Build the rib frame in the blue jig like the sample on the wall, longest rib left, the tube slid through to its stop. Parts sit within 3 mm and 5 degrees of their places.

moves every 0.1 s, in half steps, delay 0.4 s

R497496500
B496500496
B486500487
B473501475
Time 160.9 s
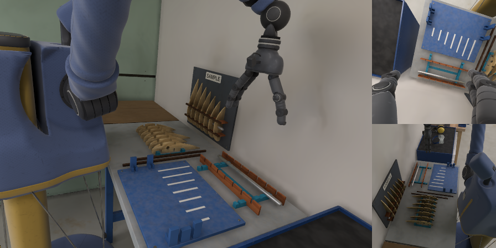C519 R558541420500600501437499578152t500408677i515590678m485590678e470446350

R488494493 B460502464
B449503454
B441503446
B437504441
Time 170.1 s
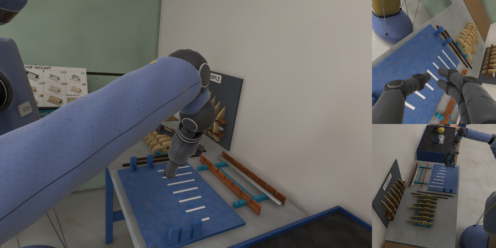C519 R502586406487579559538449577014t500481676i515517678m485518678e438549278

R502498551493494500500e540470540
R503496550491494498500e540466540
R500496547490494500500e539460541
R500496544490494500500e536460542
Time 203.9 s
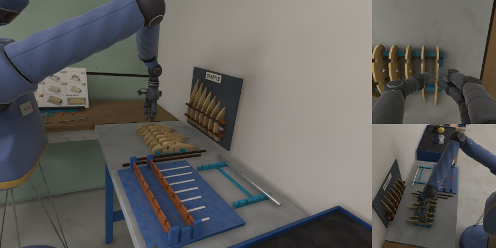C519 R460601559497600504457495590016t500480677i515518678m485518678e463474450

R497496500500500500500
hold
hold
hold
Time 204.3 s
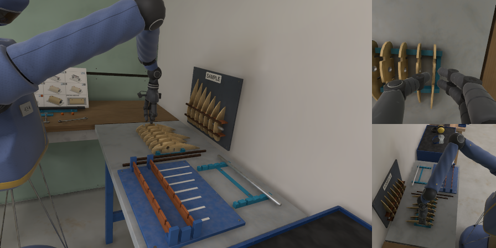C519 R459605562497600504454495589016t500480677i515518678m485518678e463476454

hold
hold
R498500499
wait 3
R499504502
R499512502
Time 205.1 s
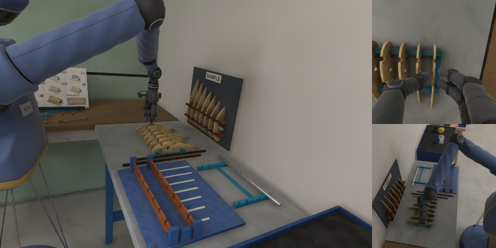C519 R459605562497600504454495589016t500480677i515518678m485518678e463476453

R499516502
R497516500
R497518500
R497520500
R497516500
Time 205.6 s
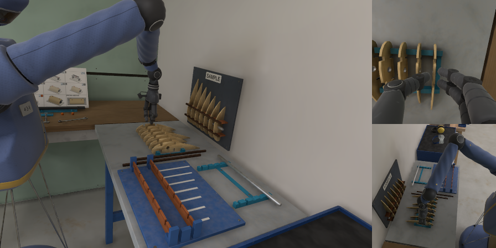C519 R459606562497600504454495589016t500480677i515518678m485518678e464477454

R497512500
hold
hold
hold
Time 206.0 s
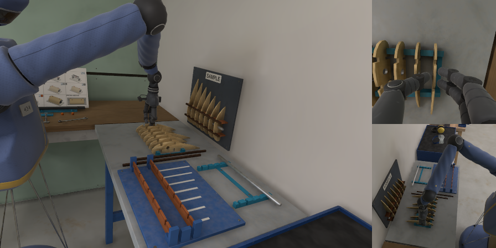C519 R459611562497600504454495589016t500480677i515518678m485518678e465480455

Rt500504500i500495500m500496500
Rt500505500m500495500
Rt500505500i500495500
Rt500505500i500494500m500495500
Rt500505500i500494500m500495500
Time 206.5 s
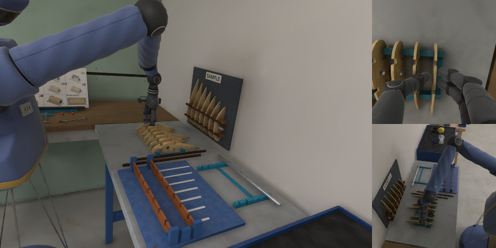C519 R459612562497600504454495589016t500480677i515518678m485518678e465481455

Rt500505500i500494500m500495500
Rt500504498i500496498m500497499
Rt500513494i500490495m500491496
Rt500521488i500484491m500485492
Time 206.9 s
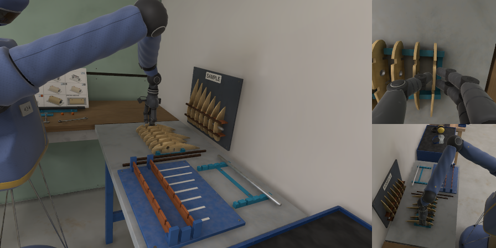C519 R459612562497600504454495589005t500486677i515513678m485513678e465481455

Rt500523488i500482491m500483492
R497494500m500483492
R497480500i500482492
R498460499e487476498
